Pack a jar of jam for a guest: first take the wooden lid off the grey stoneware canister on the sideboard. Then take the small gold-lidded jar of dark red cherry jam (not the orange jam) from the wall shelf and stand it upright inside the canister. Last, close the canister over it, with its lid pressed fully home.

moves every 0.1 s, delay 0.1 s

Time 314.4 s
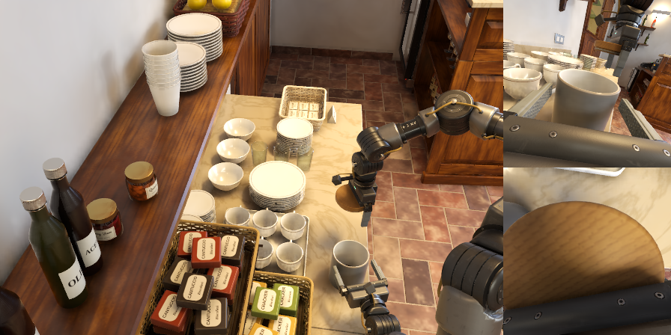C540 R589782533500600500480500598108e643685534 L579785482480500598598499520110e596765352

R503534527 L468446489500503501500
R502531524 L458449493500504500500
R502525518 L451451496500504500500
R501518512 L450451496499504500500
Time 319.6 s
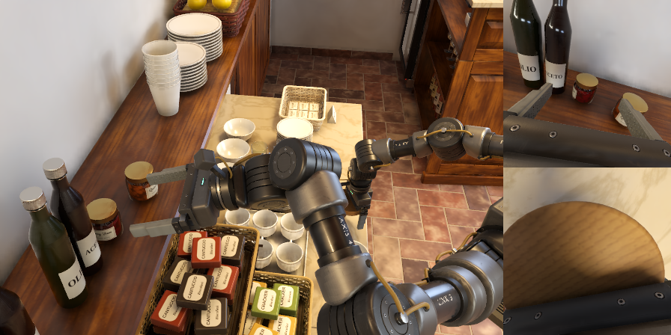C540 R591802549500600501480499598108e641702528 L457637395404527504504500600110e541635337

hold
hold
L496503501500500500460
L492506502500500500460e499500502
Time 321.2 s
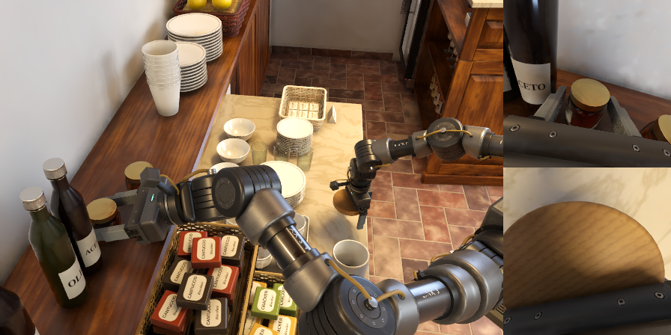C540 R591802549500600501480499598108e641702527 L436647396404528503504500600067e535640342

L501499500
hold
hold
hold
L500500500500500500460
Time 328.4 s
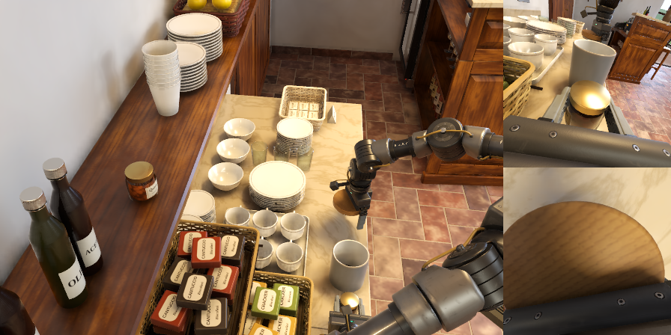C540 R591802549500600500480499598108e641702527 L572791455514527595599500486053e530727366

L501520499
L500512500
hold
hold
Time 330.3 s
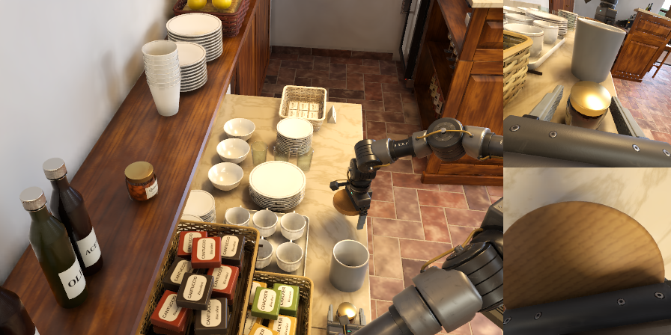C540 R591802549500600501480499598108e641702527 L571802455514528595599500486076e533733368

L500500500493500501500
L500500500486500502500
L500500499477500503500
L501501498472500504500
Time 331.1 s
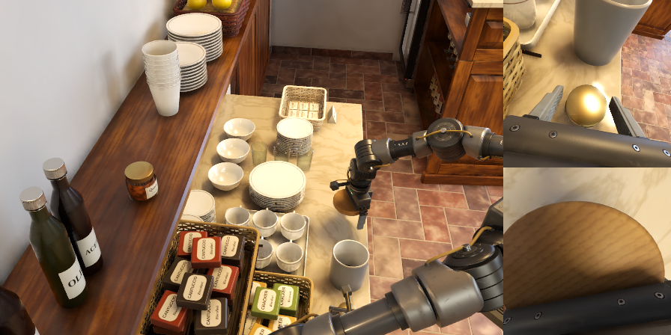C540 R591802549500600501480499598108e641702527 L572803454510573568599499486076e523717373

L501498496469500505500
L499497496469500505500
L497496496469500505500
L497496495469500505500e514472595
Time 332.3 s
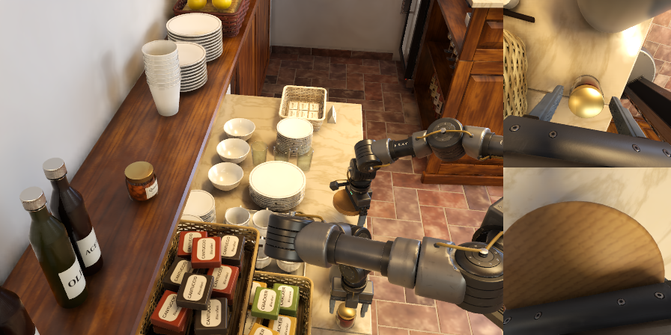C540 R591802549500600501480499598108e641702527 L571800450500600500599500486076e523696430

hold
hold
L501500500
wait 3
L500500500500500500460
L500500500500500500460
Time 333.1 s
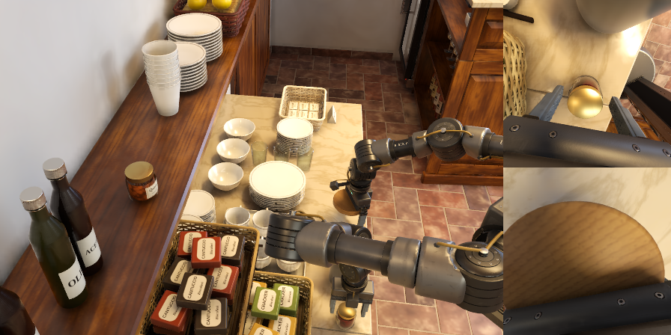C540 R591802549500600501480499598108e641702527 L571800450500600500599500486076e523696430

L500500500500500500460
L500500500500500500460
L500500500500500500490
L500500500500500500490
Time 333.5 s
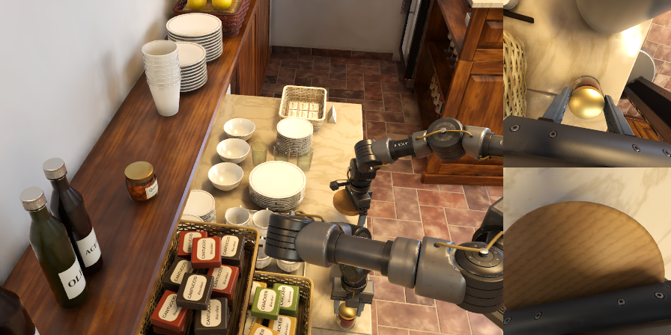C540 R591802549500600501480499598108e641702527 L571800450500600500599500486053e523696430

L500500500500500500490
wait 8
L500489502
L500476504
L501462508
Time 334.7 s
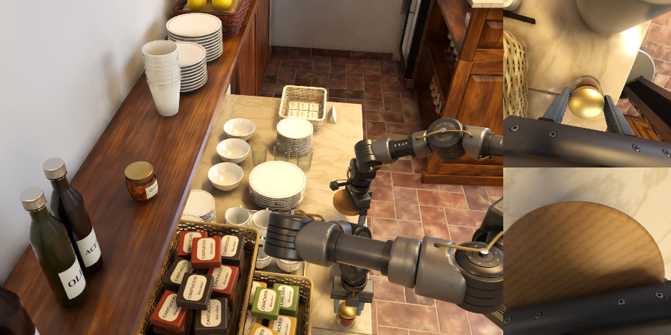C540 R591802549500600501480499598108e641702527 L571798451500600500599500486053e523696430

L503453511
L504449517
L505450523e508453517
L505455530
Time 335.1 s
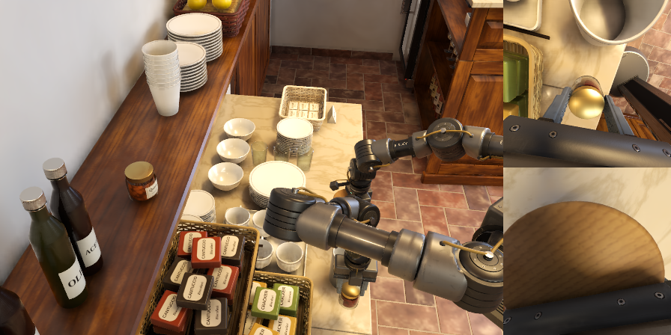C540 R591802549500600501480499598108e641702527 L572780456500600500599500486053e523682433

L506459536
L507467542
L508477547
L508489550
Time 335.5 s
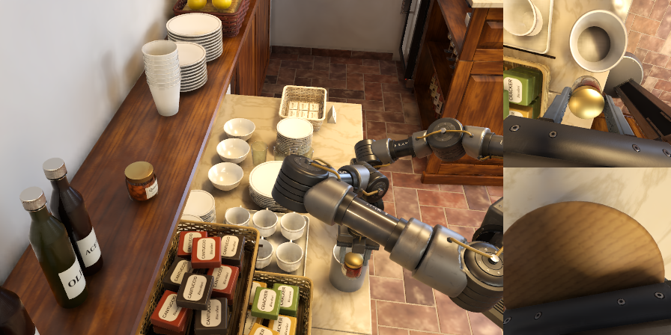C540 R591802549500600501480499598108e641702527 L574765471500600500599500486053e528667441

L508499547
L506505535
L504508521
L501506508
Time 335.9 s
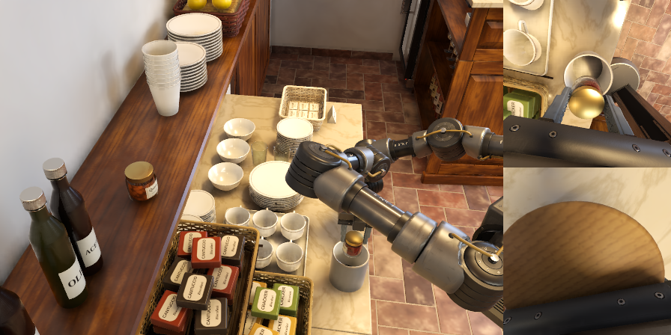C540 R591803549500600500480500598108e641702527 L577764488500600500599500486053e536666451

hold
hold
hold
hold
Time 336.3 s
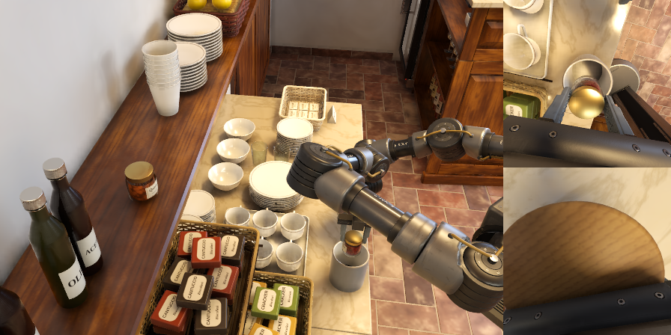C540 R591802549500600501480499598108e641702527 L577766489500600500599500486053e537667453

L501510501
L500520500
L500531499
L500534500e503523505
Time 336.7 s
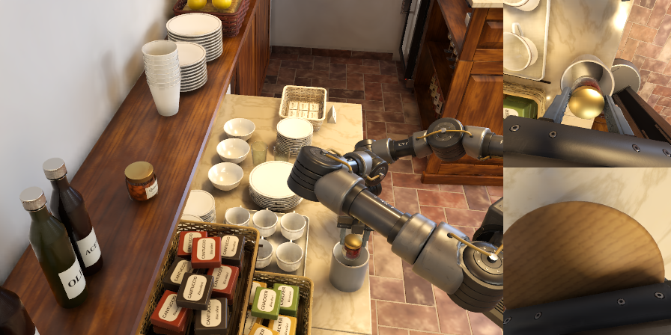C540 R591802549500600500480499598108e641702527 L577770489500600500599500486053e537670453

L501537500
L501537500
L501537500
L501536499
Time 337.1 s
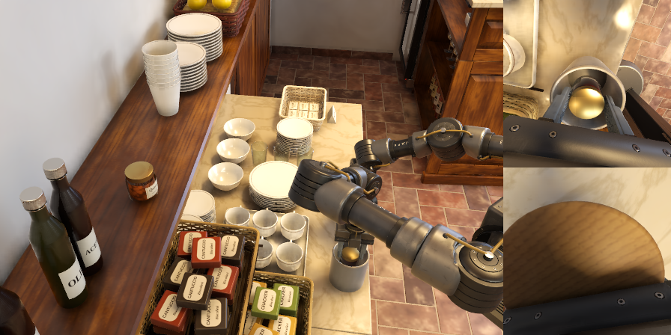C540 R591802549500600501480499598108e641702527 L577786489500600500599500486053e539681455

L500529499
L500521499
L500514500
L501510500
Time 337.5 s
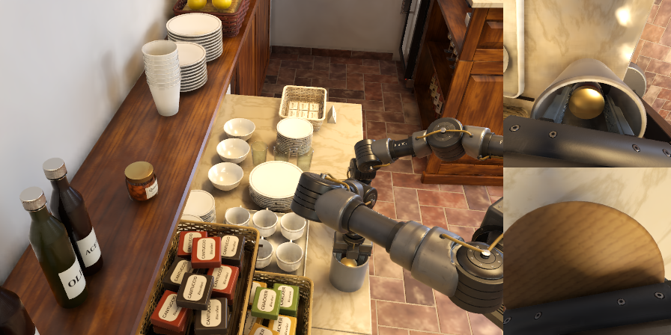C540 R591802549500600501480499598108e641702528 L577797489500600500599500486053e540691456

L501505500
hold
hold
L500501500500500500511
hold
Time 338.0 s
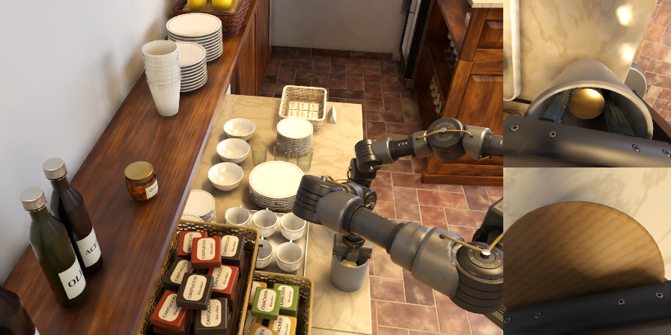C540 R591802549500600501480499598108e641702527 L577799489500600500599500486053e541693456

hold
hold
hold
hold
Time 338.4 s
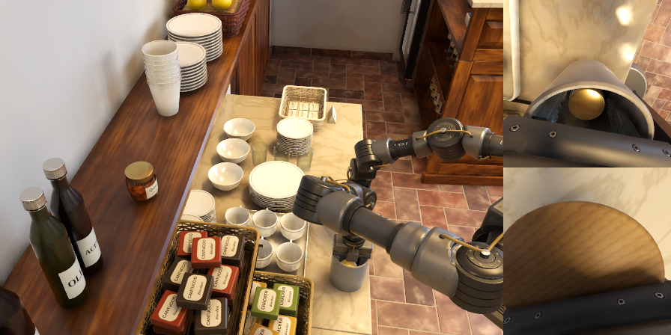C540 R591802549500600500480499598108e641702527 L577800489500600500599500486064e541693456

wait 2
R500490498 L500487500
R500478495 L500474500
R499465492 L500461500
R500459488 L501454499e494464497
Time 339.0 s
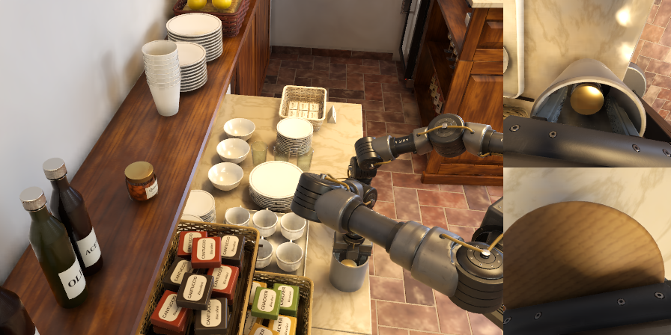C540 R591799549500600501480499598108e643698530 L577795489500600500599500486064e540689456

R499458482 L501450496504499500500e490461491
R497461473 L502452491510498500500e484466482
R496468465 L504469481519495500500e474485468
R495472460 L506485473528493499500e469506460
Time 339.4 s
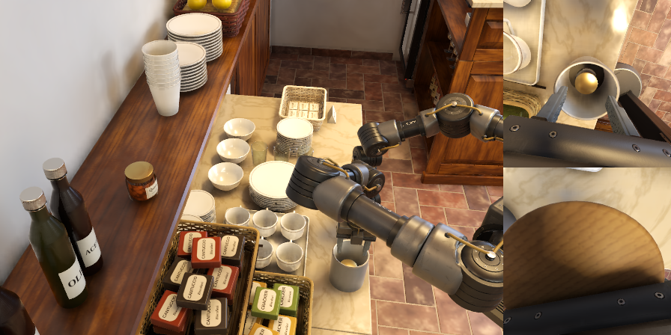C540 R591783542499600501480499598108e645686536 L577776488500600506599501487064e535675452

R495479455499500499500 L507496467533492498500
R494484456500500498500 L508496469532492497500
R497493468 L506497478523494498500
R498497483 L503498488513497499500
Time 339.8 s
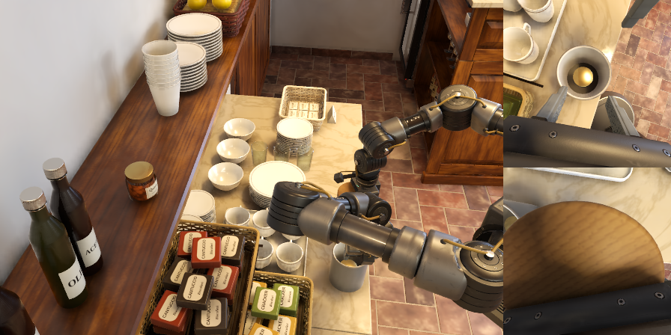C540 R589774527500600500480500598108e643680534 L580772478499591541600502497064e524683434

R500500492 L502500496507499500500
R501500494499500500500 L503501498505499500500
R500499493 L503500496506499500500e495520476
R499499491500500499500 L503500494506499500500e495525470
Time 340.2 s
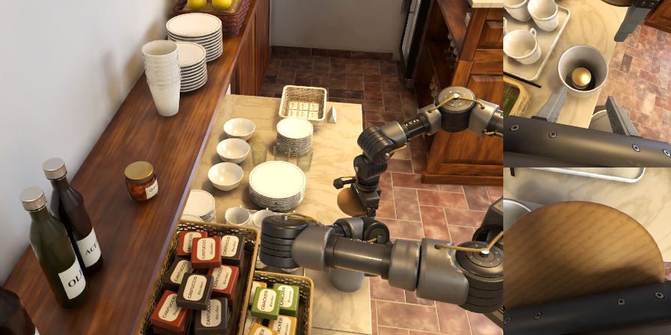C540 R588773519501600501480500598108e641680532 L581771473498582558600501502064e520694423

R499499490 L504499494506499499500e495535459
R499498490 L502498495506499499500e499542448
R500499491 L503499495506499499500e504548439
R500499492 L507498497507499499500e513555433
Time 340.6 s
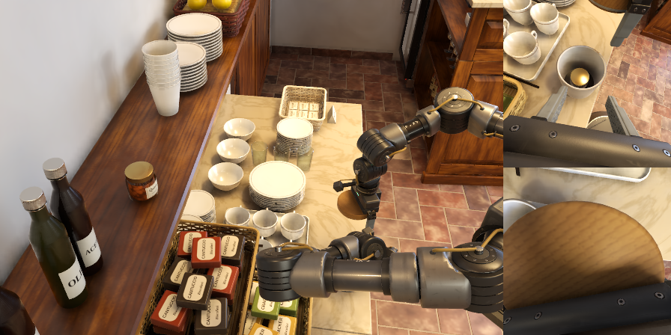C540 R588773516502600501480500598108e640680530 L582771471498578563600500503064e518706408

R500499493500500499500e495495494 L504497496507498500500e523557427
R500499492e494493493 L500497495506498501500e531555427
R499499491e494494493 L500497497507499500500e541552433
R499500490e495497494 L498498498507499501500
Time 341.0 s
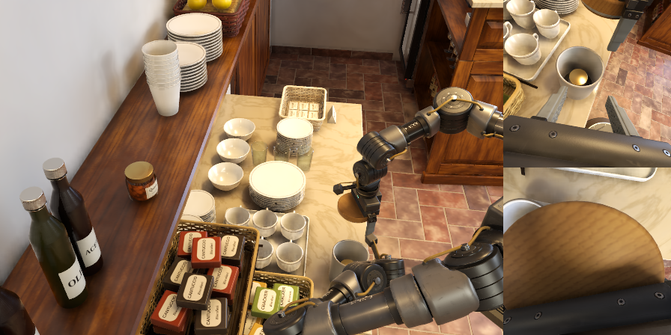C540 R588772513503600501480500598108e638678528 L583771469496572570600500506064e526726382

R500501491500500499500e495498494 L497499498507499501500e551545444
R500500493 L498499498507499501500
R500500493500500499500 L498499498507498501500
R499500492 L499500497506498501500e544523468
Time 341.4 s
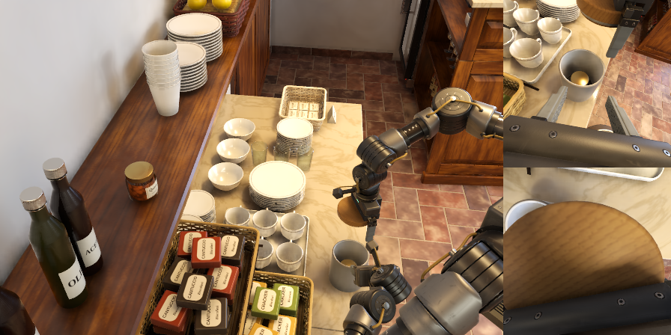C540 R587773509504600501480500598108e636677526 L583771468495566575600500506064e544742361

R499500491 L500500497506498501500e536515475
R499500492500500499500 L500500498507498501500
R500501492 L500500498507498501500
R500501492 L500500498506499501500
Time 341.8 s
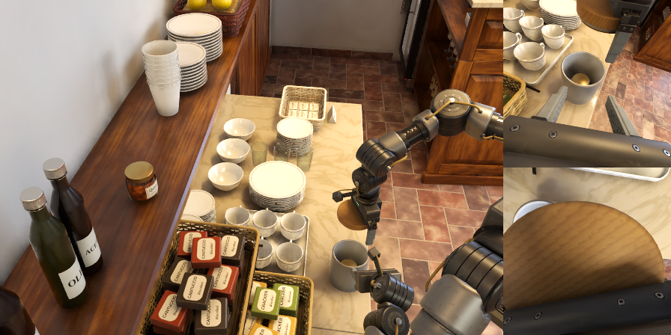C540 R587773506505600501480500598108e635677524 L583771466493560580600501509064e559749350

R499500489500500499500 L501499497508499501500
R498501478501500498500 L501500494517497502500e537502470
R497502467501500497500 L502502489527495503500e548498461
R498501466501499497500 L501502485532494504500e547495464
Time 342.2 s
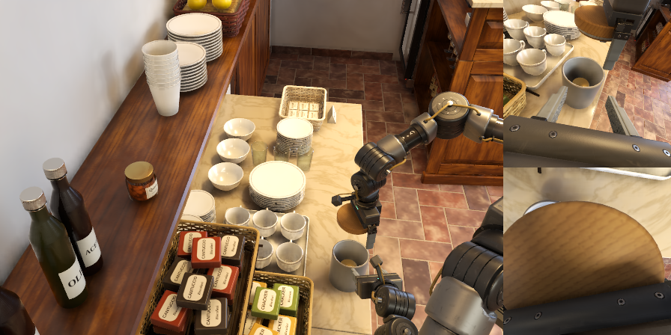C540 R586773501507600501480500598108e633678521 L583771465490548587599501511064e570751342

R498500475 L501500484532494505500e533496478
R499500488500500499500 L502500487526495504500e521500490
L502500493518497503500e514502497
L501500498509499501500e509502499
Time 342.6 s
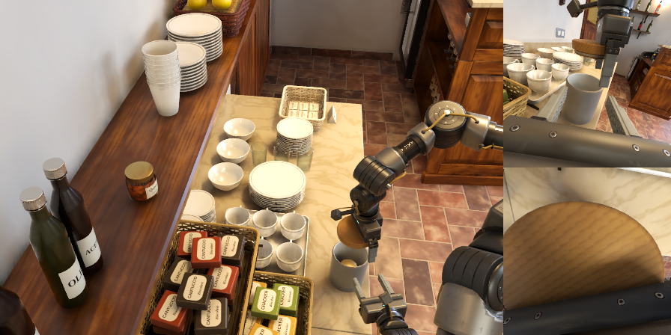C540 R586774490510599503479500598108e628679513 L583772459481508598598501519064e584750332

R500500501
L501499500501500500500
L501499499
hold
